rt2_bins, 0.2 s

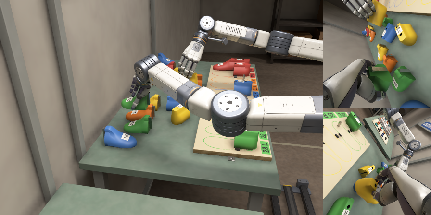R 721 -69 150, 33 7 -94, -28 96 -2, 21, tips 14 31 123, 23 66 125, 5 67 125, -13 63 122, -28 64 110. L 806 204 107, 44 17 -88, -35 94 1, 65, tips 14 -9 125, 21 -89 126, 4 -88 125, -13 -82 121, -28 -83 109. Base. Camera 183 989 585, 49 -75 -45, -84 -53 -2

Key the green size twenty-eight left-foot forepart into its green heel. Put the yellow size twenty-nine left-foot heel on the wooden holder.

0 121 129 128 128 128 128 241 129 128 128 128 128 128 128 128 128 128 128 128 128 128 128 118 127 128 128 128 128 123 128 128 128 128 128 128 128 128 128 128 128 128 128 128 128 128 128 128
